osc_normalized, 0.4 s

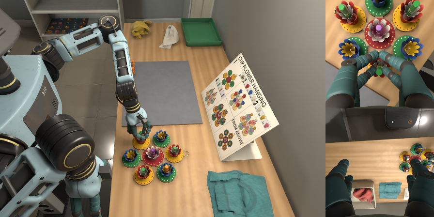R 352 -301 363, 0 0 -100, 0 100 0, 112, tips 19 -66 131, 19 66 131, -19 66 131, -19 -66 131. L 437 41 86, 23 -28 -93, -83 -56 -3, 0, tips 19 5 130, 19 -8 130, -19 -14 131, -19 12 130. Base. Camera 491 -485 881, 4 65 -76, 100 -2 3

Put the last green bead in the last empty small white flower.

[0.000, 0.000, 0.000, 0.000, 0.000, 0.000, -1.00, 0.000, 0.000, 0.000, 0.000, 0.000, 0.000, 0.000, 0.000, 0.000, 0.000, 0.000, 0.000, 0.002, 0.001, -0.071, 0.000, 0.000, 0.000, 1.00, 0.000, 0.000, 0.000, 0.000, 0.000, 0.000, 0.000, 0.000, 0.000, 0.000, 0.000, 0.000, 0.000, 0.000, 0.000]
